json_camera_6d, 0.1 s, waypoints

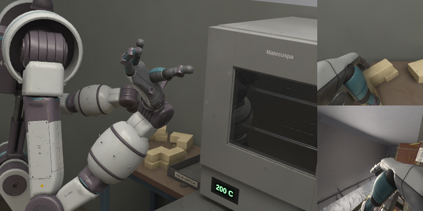R 11 -113 1091, 51 -31 -80, -84 -35 -41, 119, tips 21 -14 152, 30 130 154, 6 130 155. L -68 114 2162, 12 91 39, -15 41 -90, 93, tips 21 -2 154, 30 -116 155, 6 -114 154. Base. Camera 1642, 3 -95 -31
{"right": {"position": [0.011, -0.113, 1.091], "rotation": [0.156, -0.885, 0.439, -0.844, -0.350, -0.406], "gripper": 0.119, "thumb": [0.021, -0.014, 0.152], "index": [0.030, 0.130, 0.154], "middle": [0.006, 0.130, 0.155]}, "left": {"position": [-0.068, 0.114, 2.162], "rotation": [0.981, -0.046, -0.188, -0.153, 0.407, -0.901], "gripper": 0.093, "thumb": [0.021, -0.002, 0.154], "index": [0.030, -0.116, 0.155], "middle": [0.006, -0.114, 0.154]}, "base": [0.000, 0.000, 0.000]}

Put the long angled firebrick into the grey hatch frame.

{"right": {"position": [0.011, -0.114, 1.091], "rotation": [0.149, -0.888, 0.436, -0.842, -0.345, -0.414], "gripper": 0.119, "thumb": [0.021, -0.014, 0.152], "index": [0.030, 0.130, 0.154], "middle": [0.006, 0.130, 0.155]}, "left": {"position": [-0.051, 0.056, 2.127], "rotation": [0.902, 0.022, -0.431, -0.406, 0.378, -0.832], "gripper": 0.078, "thumb": [0.022, -0.032, 0.153], "index": [0.030, -0.097, 0.156], "middle": [0.006, -0.106, 0.154]}, "base": [0.000, 0.000, 0.000]}
